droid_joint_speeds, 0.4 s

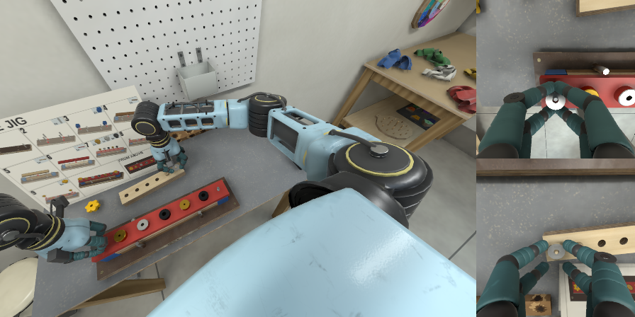R joints 68 23 -78 81 69 -90 -22, 512 -84 55, 0 0 -100, 20 98 0, 19, tips 18 -18 131, 19 18 131, -19 18 131, -19 -18 131. L joints 110 52 -124 123 -89 69 -36, 392 189 96, 0 0 -100, -22 -98 0, 0, tips 19 4 130, 19 -7 130, -19 -6 131, -19 6 130. Torso joints 689. Base. Camera 109 -46 578, 43 -37 -82, -64 -76 0

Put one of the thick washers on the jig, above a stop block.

[0.00, -0.01, 0.00, -0.01, 0.00, 0.00, 0.00, 0.83, 0.000, 0.000, 0.000, 0.000, 0.000, 0.000, 0.000, 0.000, 0.000, 0.000, 0.000, 0.000, 0.00, 0.00, 0.00, 0.00, 0.00, 0.00, 0.00, 1.00, 0.000, 0.000, 0.000, 0.000, 0.000, 0.000, 0.000, 0.000, 0.000, 0.000, 0.000, 0.000, 0.000, 0.000, 0.000, 0.000]
